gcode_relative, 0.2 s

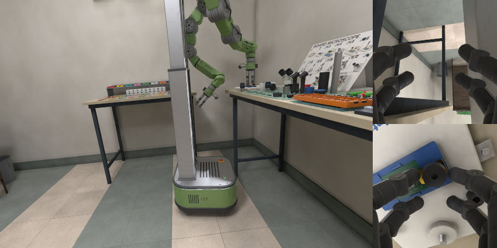R 396 229 870, -1 -1 -100, 28 96 -2, 29, tips 18 -23 146, 18 22 146, -18 21 146, -18 -21 146. L -11 205 733, -67 7 -74, -10 -99 0, 49, tips 18 33 147, 18 -33 146, -18 -33 146, -18 33 146. Base. Camera 42 -1208 943, -12 96 -26, 99 10 -8

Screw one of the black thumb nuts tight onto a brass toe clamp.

T1 G91 G1 X-0.1 Y7.1 Z0.2 A0.3 B0.0 C23.2 S28.8
T2 G91 G1 X0.0 Y0.0 Z0.0 A0.0 B0.0 C0.0 S49.8
